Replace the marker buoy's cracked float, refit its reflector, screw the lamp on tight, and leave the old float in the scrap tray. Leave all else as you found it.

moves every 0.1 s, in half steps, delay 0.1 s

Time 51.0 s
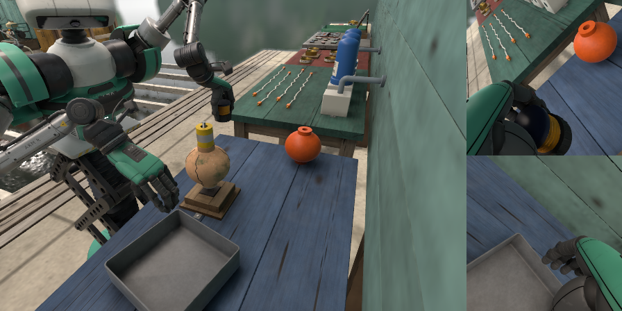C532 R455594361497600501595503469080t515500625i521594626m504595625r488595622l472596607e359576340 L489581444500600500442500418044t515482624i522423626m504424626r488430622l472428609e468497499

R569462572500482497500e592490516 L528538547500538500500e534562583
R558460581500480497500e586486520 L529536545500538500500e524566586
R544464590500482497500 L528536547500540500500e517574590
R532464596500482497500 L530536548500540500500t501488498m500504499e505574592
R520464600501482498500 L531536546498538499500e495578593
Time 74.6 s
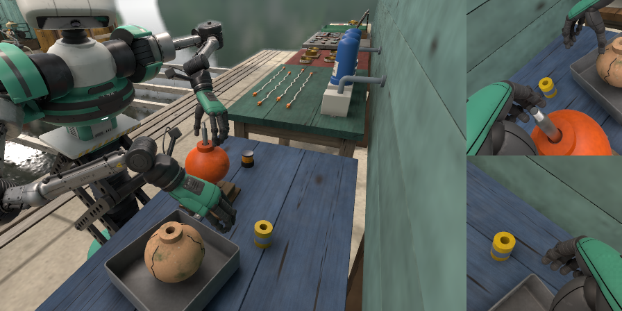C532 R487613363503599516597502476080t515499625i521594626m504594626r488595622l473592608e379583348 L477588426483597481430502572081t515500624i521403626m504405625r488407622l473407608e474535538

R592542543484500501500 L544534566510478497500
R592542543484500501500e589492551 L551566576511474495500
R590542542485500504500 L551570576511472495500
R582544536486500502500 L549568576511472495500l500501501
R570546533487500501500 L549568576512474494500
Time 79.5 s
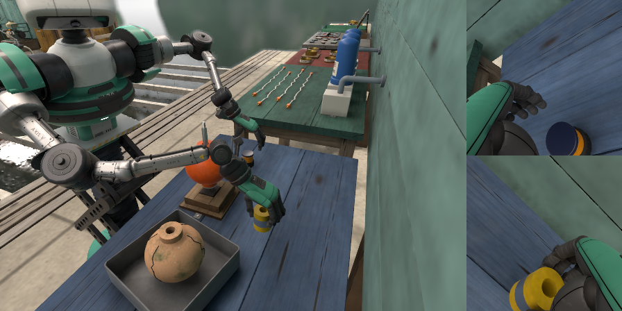C532 R515625376500600500597500476041t515517624i521574626m503572626r488565622l472567609e408579368 L510630476500600500402500519081t515501624i521405626m504406626r488405621l472406607e461547555

Ri499482496
hold
hold
R500482500t502529492i499483496 L497512498t500499500r500502500l500501500
R500460500500498500500 L495524497t500492501i500503501m500502500r500505500l500503501
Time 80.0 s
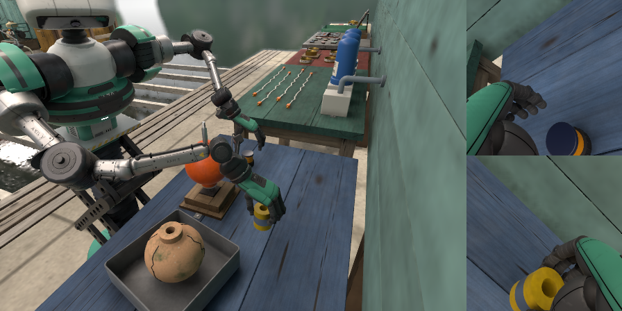C532 R516625376499600500597501476041t515517624i521574626m504572626r488565622l472567609e408579368 L510630476500600500402500519081t515501624i521405626m504406626r488405621l472406607e461547555

R499430502500496500500 L497542498t500498500i500501500r500503500
R496410502500496500500 L498554499t500497500i500503500m500505500r500504500
R491392509500494500500 L498558499t500498499i500501499l499498500
R483388520500492500500 L498552499t500495500i500505500m500506500r500505500l500501500
R472390532500490500500 L498540499t500490500i500509500m500510500r500509500l500507500
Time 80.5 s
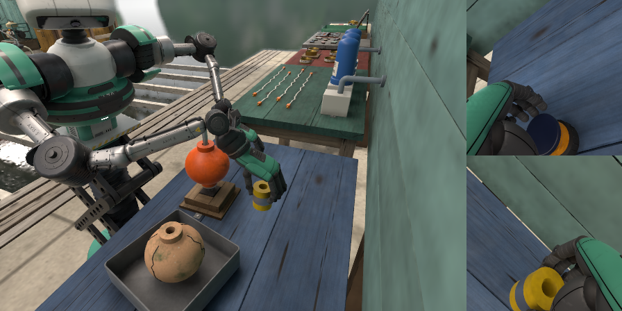C532 R514602378500600500598500480041t515517624i521574626m504572626r488565622l472567609e409572364 L510643475500600501402499519069t515495624i521410626m504412626r488412621l473411609e466550550

R463398542500490500500e500470480 L499528502t500488500i500511500m500512500r500513500l500512500
R454410553502490501500 L499514502t500490500i500510500m500512500r500512500l500511500
R446420565502488501500 Lt500490500i500511500m500511500r500511500l500510500
R439432572500486503500 Lt500500499i500505500m500501500r500504500l500503500
R433442577499486502500 Lt501485497i500506498m500503498
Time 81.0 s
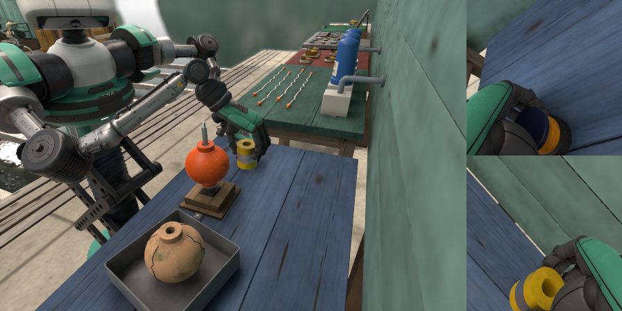C532 R502580392500600500600500490041t515517624i521574626m504572626r488565622l472567609e408567360 L510647476500600501402500519046t515485625i521424626m504425626r488429621l473427609e467551549

R432448582500486500500 Lt502470492i500511497m500506497
R431452583502486501500 Lt503464490i499516497m501510497
R431452583500486503500 Lt503468490i499518496
R431452583500486503500e514482508 Lt503466489i499523495m501515496r500503500l500503500
R432456582502486501500e511466498 L500490500m501516496
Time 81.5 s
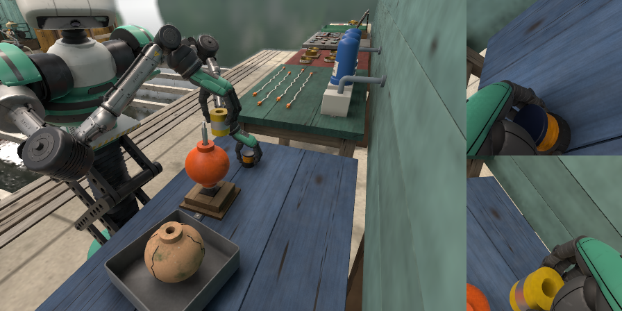C532 R485567412500600500600500502041t515517624i521574626m504572626r488565622l472567609e410565361 L510647476500600501402500519042t515480624i521422625m504423625r488428621l473426609e467551549

R438466573502488501500e509456491 L500478500
R456490552502492501500e499464487 L498460499
R476516527500494503500e495488489 L498450499t502473493i499518497m500513497
R490518510 L500440500t502477494i499516497m500512497
R498510503 L500440500t502473493i499518497m501513497
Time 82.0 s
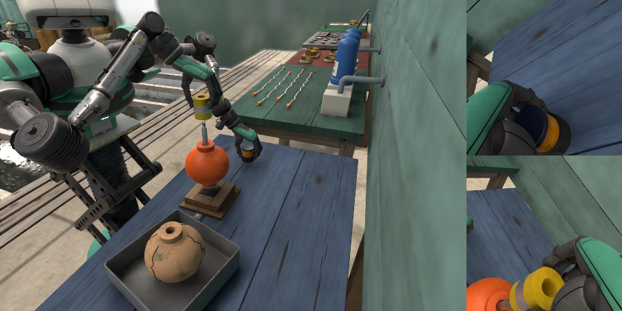C532 R475565423499600500600501509041t515517624i521574626m504572626r488565622l472567609e410560359 L510638476500600501402500519043t515481624i521423625m503424626r488431621l473428609e464549553

L501446498t502469491i499520496
L498464499t502465489i499522495m501514496
L500482500
L500494500
Lt503465489
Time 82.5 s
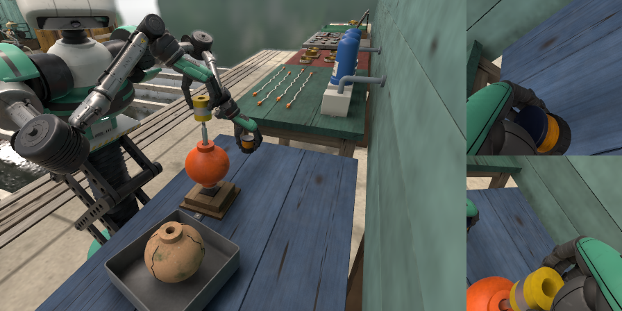C532 R476565423499600500600501509041t515517624i521574626m504572626r488565622l472567609e410560359 L510630475500600501402500519042t515481624i521423625m504424626r488431621l473428609e461548555

hold
hold
R496506499501500496500
R494516498502500494500
R495526497
R497530498
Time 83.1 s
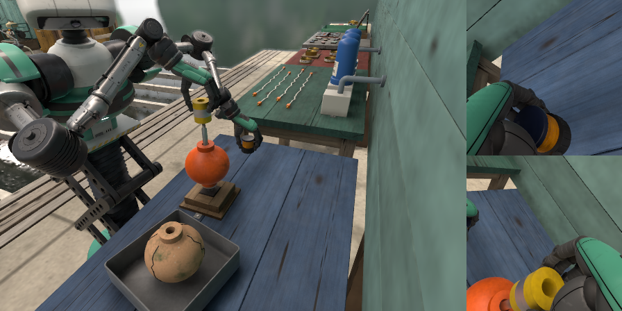C532 R475568423502600501600498509041t515517624i521574626m504572626r488565622l472567609e408561358 L510630475500600501402500519042t515481624i521423625m504424626r488431621l473428609e461548555

R498532499
R500536500
R500544500
R500550500
R500550500
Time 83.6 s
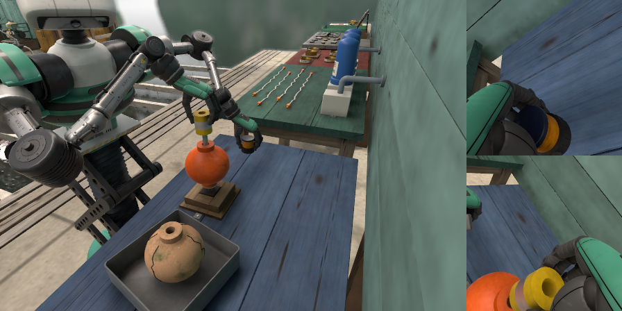C532 R475579423502600501600498509041t515517624i521574626m504572626r488565622l472567609e405568357 L510630475500600501402500519042t515481624i521423625m504424626r488431621l473428609e461548555

R498546499
R498538499
R497530500
R499516502
hold
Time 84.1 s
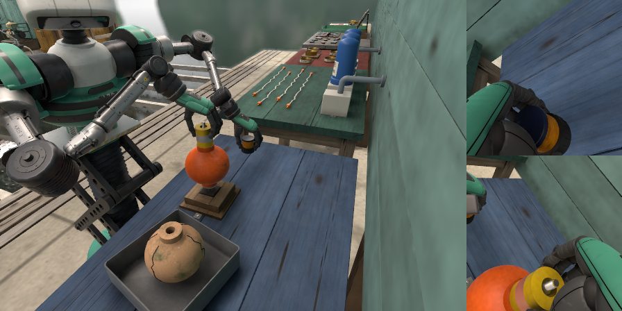C532 R475587423502600501600498509041t515517624i521574626m504572626r488565622l472567609e402572356 L510630475500600501402500519042t515481624i521423625m504424626r488431621l473428609e461548555

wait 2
R498504499t500515498i500491499m500494499
R498502499t500500501i500500501m500499500
Rt500499500i500501500m500501500r500501500l500501500
Rt500499500i500501500m500501500r500502500l500502500
Rt500499499i500502499m500502499r500503500l500503500
R498498499i500500499m500500499r500501500l500501500 L499496502
